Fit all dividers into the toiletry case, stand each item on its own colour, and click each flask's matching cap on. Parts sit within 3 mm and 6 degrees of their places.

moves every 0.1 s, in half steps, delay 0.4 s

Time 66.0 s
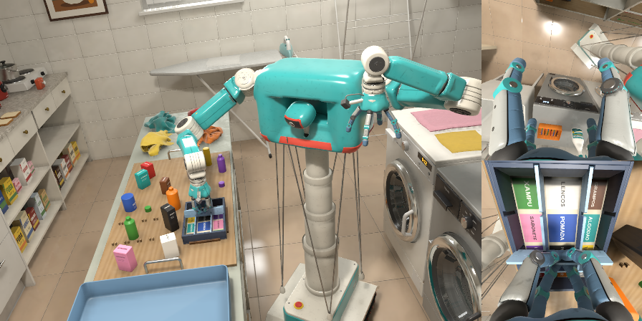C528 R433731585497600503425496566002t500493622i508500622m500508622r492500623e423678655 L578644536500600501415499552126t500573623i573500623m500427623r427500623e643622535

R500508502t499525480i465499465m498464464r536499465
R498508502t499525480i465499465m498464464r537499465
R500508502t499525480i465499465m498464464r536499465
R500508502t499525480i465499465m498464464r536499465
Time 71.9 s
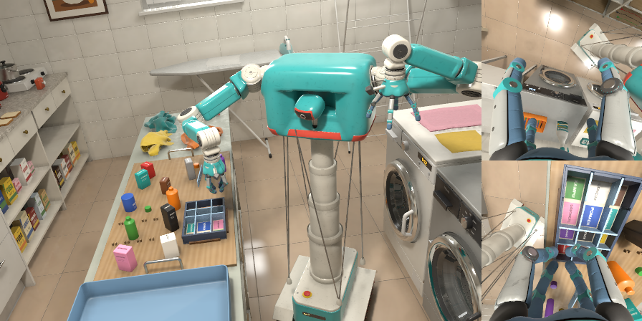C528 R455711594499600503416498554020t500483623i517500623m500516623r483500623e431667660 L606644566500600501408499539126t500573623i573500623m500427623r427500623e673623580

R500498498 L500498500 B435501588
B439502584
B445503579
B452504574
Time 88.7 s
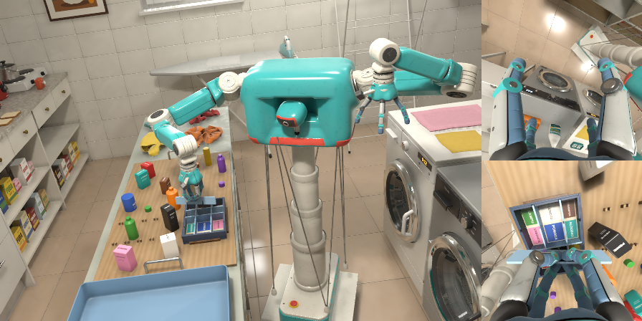C528 R431712575497600501434498575003t500492622i508500622m500508622r492500622e402663639 L590644553500600501405499532126t500573623i573500623m500427623r427500623e653623568

R502536500t499517489i476500482m498472478
R500518502t499517489m498472478
Rt499517489m498472478
Rt499517489m498472478
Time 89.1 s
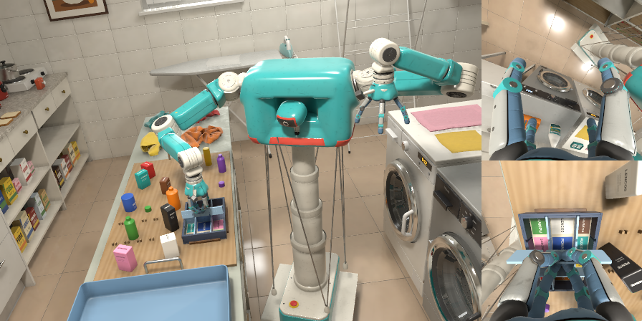C528 R434723570500600500426500567003t500492622i508500622m500508622r492500622e405668636 L590644553500600501405499532126t500573623i573500623m500427623r427500623e653623568

Rt499517489m498472478
Rt499517489m498472478
R498498502499500504500t499517489m498472477r528500476
R498498500499500506500t499517489m498472477
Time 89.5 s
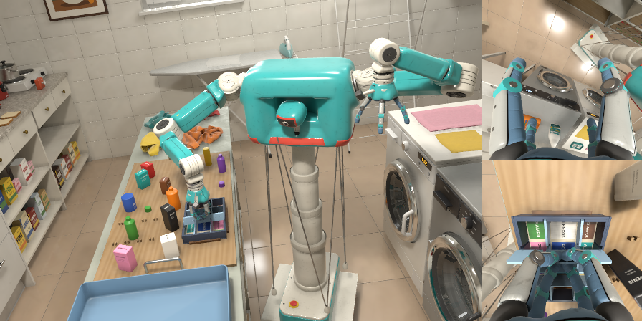C528 R434727570500600500426500567003t500492622i508500622m500508622r492500622e405669636 L590644553500600501405499532126t500573623i573500623m500427623r427500623e653623568

R500498500499500506500t499517489m498472477
R500500498499500506500t499517489m498472478
R500502500501500506500t499517489m498472478
R500504502t499517489m497472477
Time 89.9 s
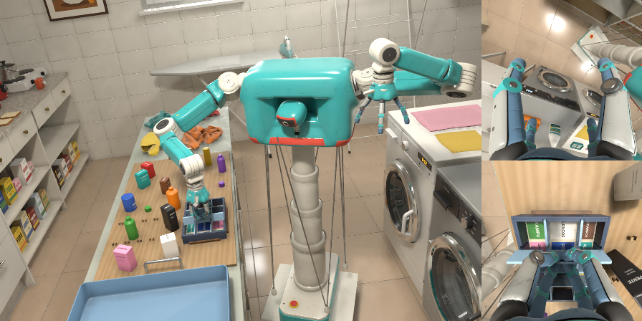C528 R434727570498600499426499567003t500492622i508500622m500508622r492500622e405669636 L590644553500600501405499532126t500573623i573500623m500427623r427500623e653623568

R500506502t499517489m497472477
R500504502t499517489m497472477
R502504502t499517489m497472477
R502504502500500498500t499517489m497472477
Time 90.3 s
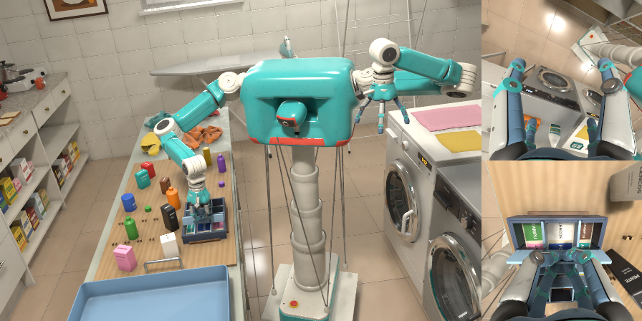C528 R434727570494600500426496567003t500492622i508500622m500508622r492500622e406669635 L590644553500600501405499532126t500573623i573500623m500427623r427500623e653623568

R502504502499500496500t499517489m497472477
R500504502499500494500t499517489m497472477
R500506502501500494500t499517489m497472477
R500506502501500494500t499520486i472500478m498469473r531500472
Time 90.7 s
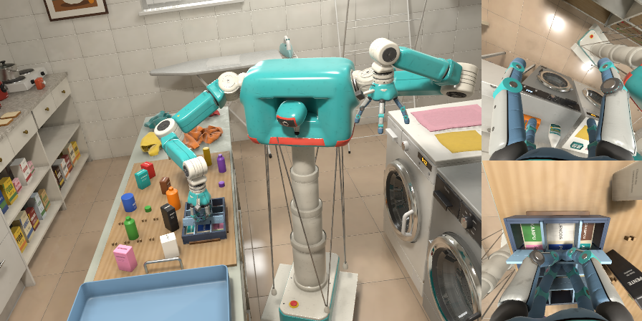C528 R434729570494600500426496567003t500492622i508500622m500508622r492500622e407670635 L590644553500600501405499532126t500573623i573500623m500427623r427500623e653623568

R500508500t499517489i476500482m497472477r528500476
R500508502t499520486i472500478m498469473r531500472
R500508502t499517489i476500482m497472477r528500476
R500508502t499517489m497472477
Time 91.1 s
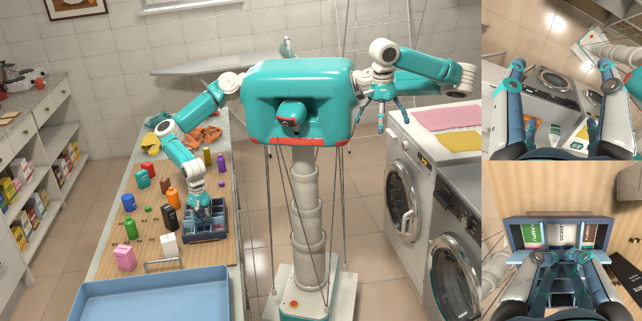C528 R434731570498600500426499567003t500492622i509500622m500508622r492500622e406671636 L590644553500600501405499532126t500573623i573500623m500427623r427500623e653623568

R500508502t499517489m497472477
R500510502t499517489m497472477
R500510502t499517489m497472477
R500508502t499517489m497472477
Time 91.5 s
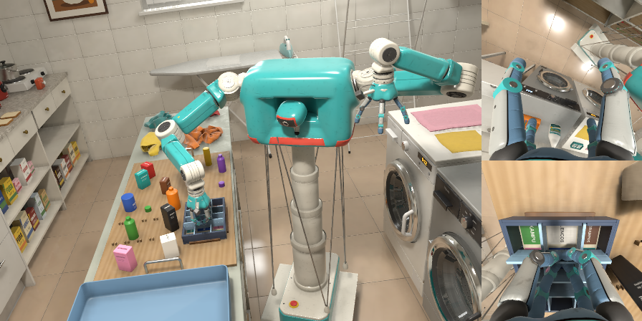C528 R433733570499600500426499567003t500492622i508500622m500508622r492500622e407672636 L590644553500600501405499532126t500573623i573500623m500427623r427500623e653623568

R500508502t499517489m497472477
Rt499517489m497472477
Rt499517489m497472477
Rt499517489m497472477
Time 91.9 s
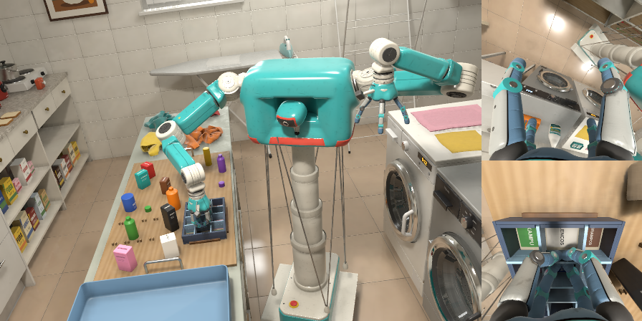C528 R433736570499600500426499567003t500492622i509500622m500508622r492500622e407673636 L590644553500600501405499532126t500573623i573500623m500427623r427500623e653623568

Rt499517489m497472477
Rt499514492i480500487m498476483r524500482
Rt500505497i492500495m499490494r510500494
Rt500499500i501500500m500501500r499500500
Rt500498500i502500500m500502500r498500500
Rt500497500i503500500m500503500r497500500
Rt500496500i504500500m500504500r497500500
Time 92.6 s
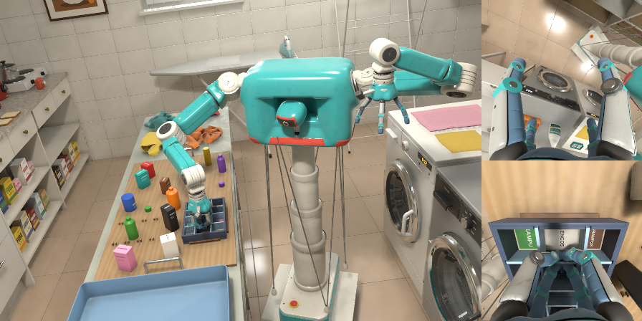C528 R434737570499600500426499567003t500492622i509500622m500508622r492500622e407673636 L590644553500600501405499532126t500573623i573500623m500427623r427500623e653623568

Rt500495500i506500501m500505500r495500500
R500498500t500495500m500505500r495500500
Ri502500501r497500501
Rt500499501
hold
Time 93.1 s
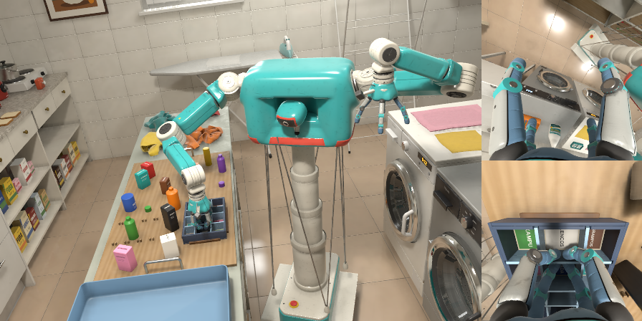C528 R433737570499600500426499567012t500487623i513500622m500512623r488500622e407673636 L590644553500600501405499532126t500573623i573500623m500427623r427500623e653623568

Rm500500501
hold
Ri501500500
R500494502
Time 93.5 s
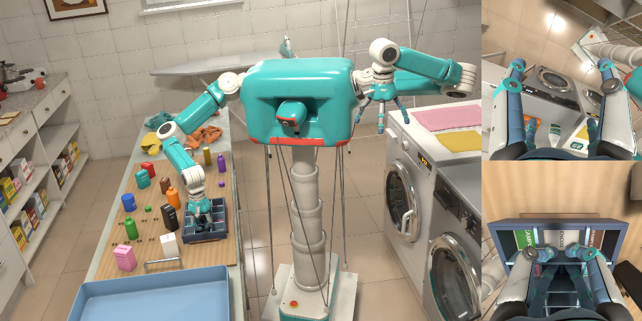C528 R433737570499600500426499567019t500483623i516500623m500516622r484500623e408673636 L590644553500600501405499532126t500573623i573500623m500427623r427500623e653623568

R500474502
R497450503
R488428509
R473416518500502500500t500497500i502500500m500503500r497500500
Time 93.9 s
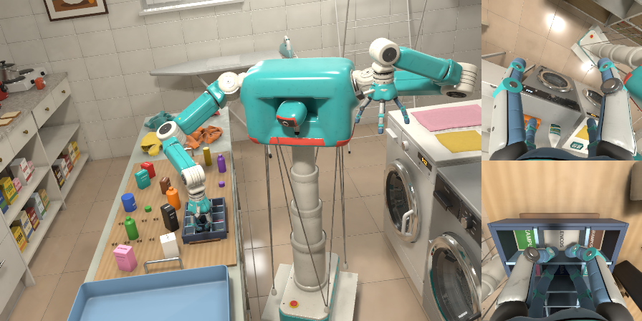C528 R433737570499600500426499567019t500484624i516500623m500516623r484500623e407673636 L590644553500600501405499532126t500573623i573500623m500427623r427500623e653623568

R456418530500504500500t500489500i511500500m500511500r489500500
R439434540500504500500t500481500i519500500m500519500r481500500
R426452547502504500500t500483500i518500500m500518500r482500500
R421468550502506498500r487500500
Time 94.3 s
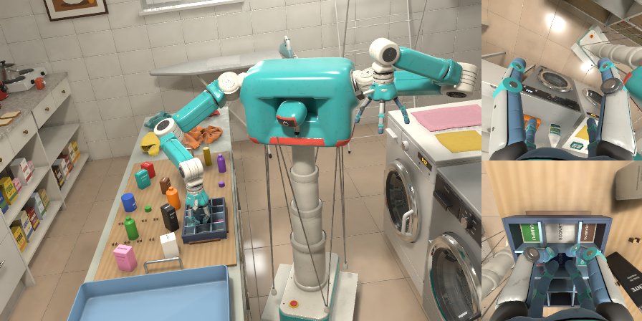C528 R431725571499600500426500567019t500484624i517500623m500516623r484500623e403666639 L590644553500600501405499532126t500573623i573500623m500427623r427500623e653623568

R418482553500506498500
R414490556500506500500
R414494556500506500500
R416496554500506500500
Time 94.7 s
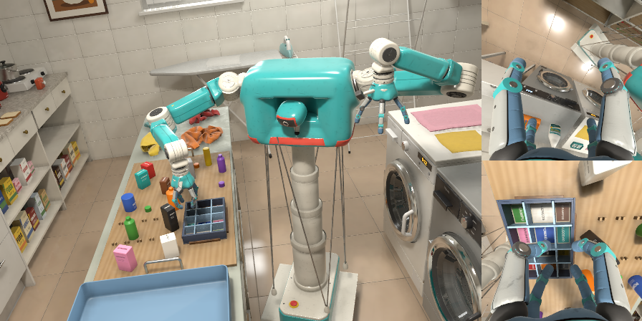C528 R417712580499600500428499570055t500465624i534500623m500533624r467500623e396657651 L590644553500600501405499532126t500573623i573500623m500427623r427500623e653623568

R416498554500506500500
R414498556500506500500
R414498556500506502500
R414498554498506502500
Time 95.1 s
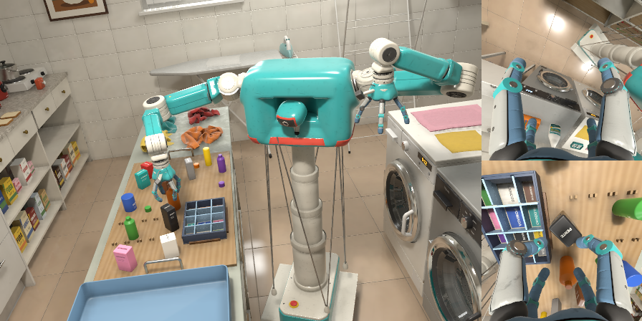C528 R399711592500600500432500573061t500463624i537500623m500537623r462500623e393650665 L590644553500600501405499532126t500573623i573500623m500427623r427500623e653623568

R416500554498506500500
R416502556500506500500
R418508553500506500500
R425512550500506500500
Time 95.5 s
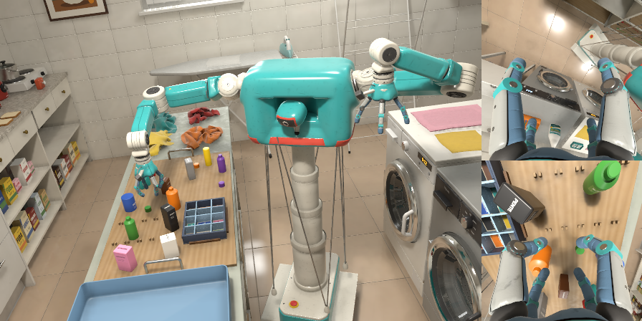C528 R380711604499600500435500576061t500463624i537500623m500537623r462500623e392644675 L590643553500600501405499532126t500573623i573500623m500427623r427500623e653623568

R434520543
R444528535500504502500
R464534524
R484532512
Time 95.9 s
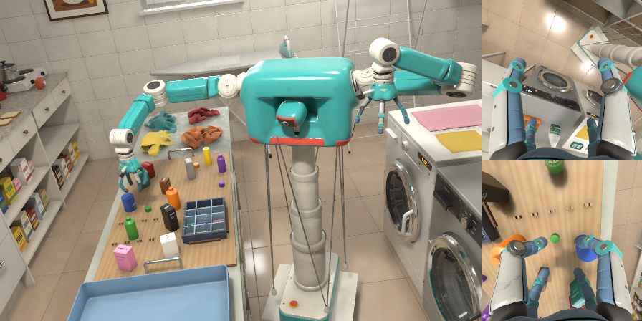C528 R362712615500600499439501579061t500463624i537500623m500537623r462500623e392642679 L590643553500600501405499532126t500573623i573500623m500427623r427500623e653623568

R497518505500500500500
R500506502
hold
hold
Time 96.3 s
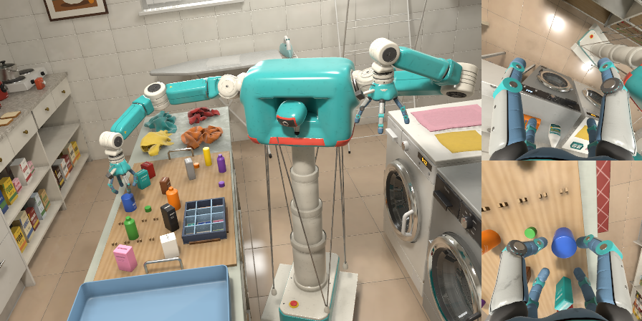C528 R352719622500600500440500580061t500463624i537500623m500537623r462500623e392646678 L590643553500600501405499532126t500573623i573500623m500427623r427500623e653623568

hold
R502500500
R502514502502500500500
R502530502t500505500i496500500m500495500r505500500
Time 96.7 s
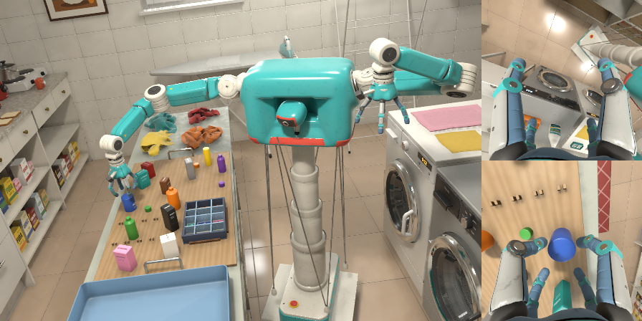C528 R351721622500600500440500580061t500463624i537500623m500537623r462500623e392647678 L590644553500600501405499532126t500573623i573500623m500427623r427500623e653623568

R500536502502500500500t500506500i495500500
R500532502t500506500i495500500m500494500r505500500
R500516500t500506500i495500500m500494500r506500500
Rt500506500i495500500m500494500r506500500
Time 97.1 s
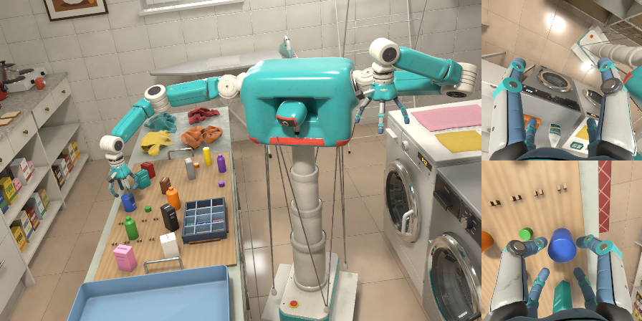C528 R352724622500600500440500580061t500463624i537500623m500537623r462500623e393649677 L590644553500600501405499532126t500573623i573500623m500427623r427500623e653623568

R500498502t500501500i495500500m500499500r506500500
Rt500505498i496500499m500494498r505500498
R500494502t500511496i488500496m500486495r512500496
R500472500t500516494i481500493m500479492r519500493
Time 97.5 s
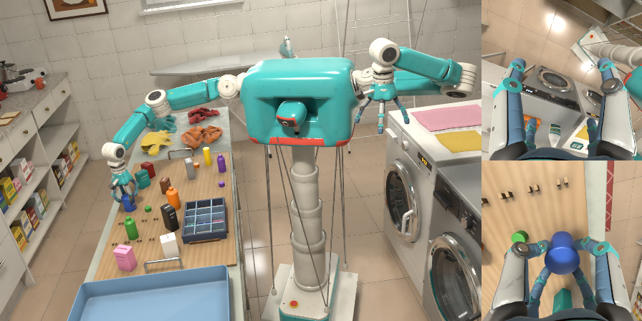C528 R352729622500600501440499580049t500470624i532500623m500532624r468500624e393652676 L590644553500600501405499532126t500573623i573500623m500427623r427500623e653623568

R504442499t500516494i479500492m500477491r521500492
R515416493r520500492
R528404486m500478492
R548410475500502500500i480500493
